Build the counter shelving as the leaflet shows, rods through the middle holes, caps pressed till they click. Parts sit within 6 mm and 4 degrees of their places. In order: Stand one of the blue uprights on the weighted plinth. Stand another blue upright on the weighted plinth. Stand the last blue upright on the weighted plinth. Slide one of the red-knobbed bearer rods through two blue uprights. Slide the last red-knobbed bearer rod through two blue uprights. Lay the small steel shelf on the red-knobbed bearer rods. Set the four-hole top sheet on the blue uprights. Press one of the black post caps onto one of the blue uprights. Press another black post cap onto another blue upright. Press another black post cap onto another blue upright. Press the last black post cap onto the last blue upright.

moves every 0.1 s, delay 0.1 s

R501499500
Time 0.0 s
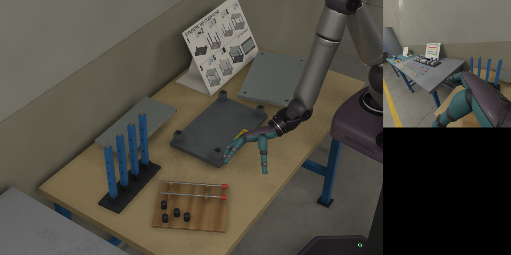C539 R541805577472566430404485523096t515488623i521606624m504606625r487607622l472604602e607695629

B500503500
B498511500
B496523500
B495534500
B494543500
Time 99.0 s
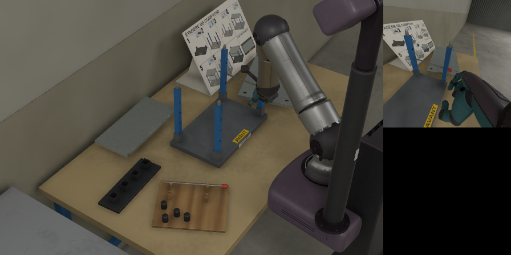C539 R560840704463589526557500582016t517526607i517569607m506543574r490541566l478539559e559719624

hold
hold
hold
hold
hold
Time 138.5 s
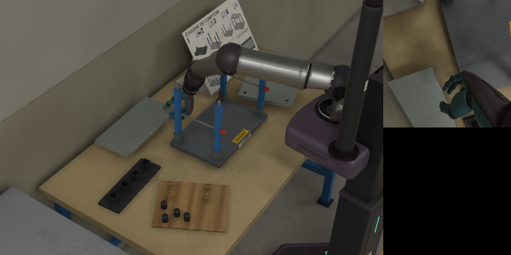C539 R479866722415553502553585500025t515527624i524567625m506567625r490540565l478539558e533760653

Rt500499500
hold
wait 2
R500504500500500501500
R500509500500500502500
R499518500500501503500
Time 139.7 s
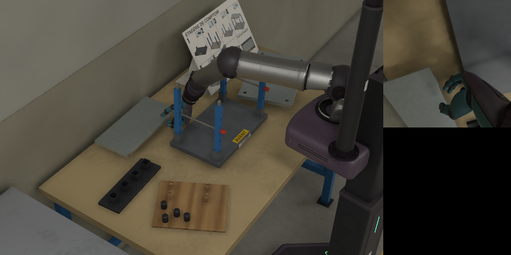C539 R476876721412547502547588499030t515524624i524569625m506569625r490540566l478539560e535767657

R485503500
R484501500
R486500500
R490500500
R495500500
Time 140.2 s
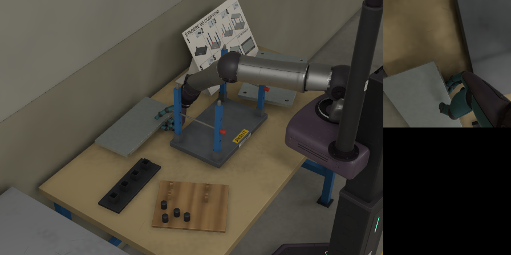C539 R470879721411546502546589499030t515524624i524569625m506569625r490540566l478539560e535772658

Re500505497
hold
hold
hold
hold
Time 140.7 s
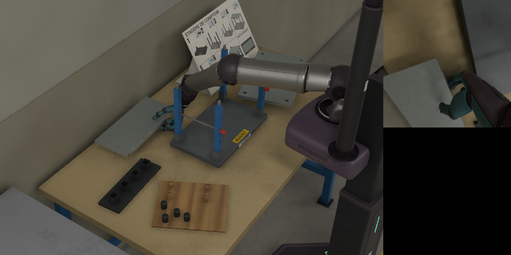C539 R468879721411546502546589499030t515524624i524569625m506569625r490540566l478539560e535774657

Rt500505500i500495500m500495500
hold
Rt500505500i500495500m500494500
Rt500504500i500495500m500494500
Rt500504500i500500499m500494500
Rt500504500i500501500m500494500
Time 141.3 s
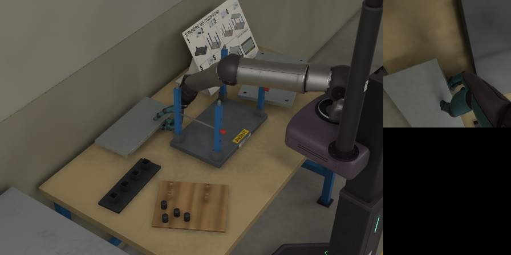C539 R468879721411546502546589499017t515531624i524564626m506561626r490540566l478539560e535774657

Rt500502500m500494500
Rm500499499
Rt501511497i499494498m500495497r500500499l501500499
Rt502522492i498488496m499491494r500500497l501500497
Rt503529487i498486495m499487493
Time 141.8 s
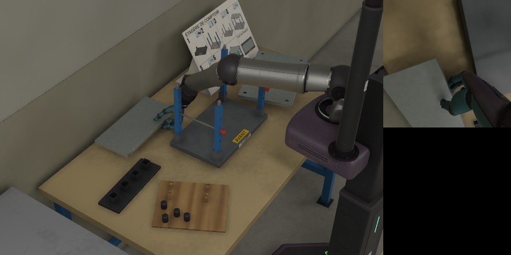C539 R468879721411545502545589499011t515534624i524563625m506557625r490540565l479539559e535774657

Rt503527488r500500497l501500497
Rm499489495r500500497l501500497
Rm499490496r500500497
Rr500500497l500500498
Rr500500497l500500498
hold
